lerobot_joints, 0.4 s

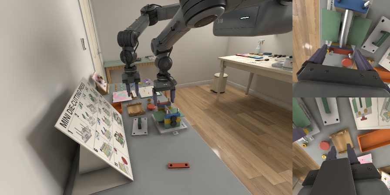R joints 88 22 -113 79 -66 3 70, 534 -148 131, 0 0 -100, 98 -21 0, 36. L joints 82 -3 -113 87 -67 -6 90, 383 -57 96, 0 0 -100, 100 0 0, 86. Torso joints 592. Base. Camera 606 572 439, -18 -89 -42, -97 23 -7
{"right_j1.pos": 88.0, "right_j2.pos": 22.1, "right_j3.pos": -113.2, "right_j4.pos": 79.2, "right_j5.pos": -66.1, "right_j6.pos": 2.8, "right_j7.pos": 70.0, "right_grip.pos": 39, "left_j1.pos": 82.5, "left_j2.pos": -2.6, "left_j3.pos": -113.5, "left_j4.pos": 86.9, "left_j5.pos": -66.6, "left_j6.pos": -6.1, "left_j7.pos": 89.9, "left_grip.pos": 92, "t1.pos": 591.8, "forward.pos": 0.0, "left.pos": 0.0, "turn_left.pos": 0.0}

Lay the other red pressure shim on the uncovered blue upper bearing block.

{"right_j1.pos": 87.9, "right_j2.pos": 22.0, "right_j3.pos": -113.2, "right_j4.pos": 79.1, "right_j5.pos": -66.0, "right_j6.pos": 2.8, "right_j7.pos": 70.0, "right_grip.pos": 39, "left_j1.pos": 87.2, "left_j2.pos": 3.6, "left_j3.pos": -112.3, "left_j4.pos": 95.1, "left_j5.pos": -67.9, "left_j6.pos": -4.7, "left_j7.pos": 89.8, "left_grip.pos": 92, "t1.pos": 593.0, "forward.pos": 0.0, "left.pos": 0.0, "turn_left.pos": 0.0}
